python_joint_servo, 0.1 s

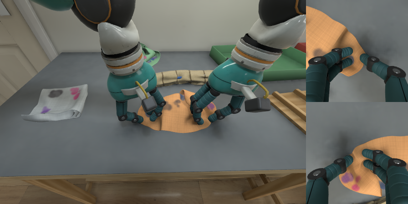R joints 100 49 -121 111 88 -36 -13, 384 -133 19, 0 16 -99, -1 99 16, 17, tips 0 -16 144, 12 17 147, -12 19 147. L joints 87 37 -98 105 -106 56 -154, 386 21 17, 7 -15 -99, -41 90 -17, 13, tips 0 14 144, 12 -16 146, -12 -16 146. Torso joints 485. Base. Head 0 45. Camera 189 0 264, 71 0 -71, 0 -100 0
right.servo_j([1.753, 0.864, -2.119, 1.929, 1.538, -0.620, -0.231])
right.gripper.move(0.017)
right.move_thumb(0.000, -0.016, 0.144)
right.move_index(0.012, 0.017, 0.147)
right.move_middle(-0.012, 0.019, 0.147)
left.servo_j([1.527, 0.646, -1.718, 1.834, -1.850, 0.970, -2.695])
left.gripper.move(0.013)
left.move_thumb(0.000, 0.014, 0.144)
left.move_index(0.012, -0.016, 0.146)
left.move_middle(-0.012, -0.016, 0.146)
torso.move(0.485)
base.move(0.000, 0.000, 0.000)
head.move(0.000, 0.785)

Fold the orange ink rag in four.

right.servo_j([1.745, 0.861, -2.120, 1.921, 1.538, -0.617, -0.235])
right.gripper.move(0.028)
right.move_thumb(0.000, -0.028, 0.148)
right.move_middle(-0.012, 0.017, 0.146)
left.servo_j([1.533, 0.643, -1.718, 1.835, -1.849, 0.979, -2.691])
left.gripper.move(0.021)
left.move_thumb(0.000, 0.022, 0.146)
left.move_index(0.012, -0.019, 0.146)
left.move_middle(-0.012, -0.018, 0.147)
